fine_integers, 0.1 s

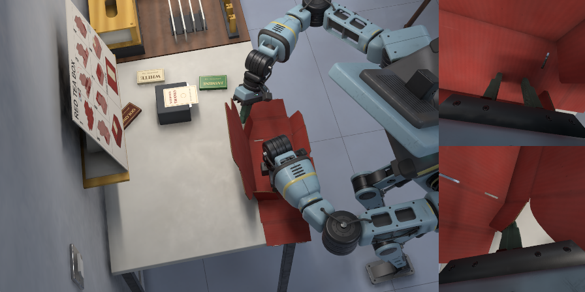R 574 -248 854, 34 41 -85, 76 41 50, 0. L 518 -18 815, 1 0 -100, 6 100 0, 42. Base. Camera 766 784 2468, -5 -51 -86, -98 18 -5
57365,-24812,85406,14402,25500,8245,0,51786,-1815,81485,929,31342,23,4152,0,0,0

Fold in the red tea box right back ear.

55788,-22668,86135,14408,25579,8247,8,51761,-1778,80285,862,31406,66,4194,11,9,1
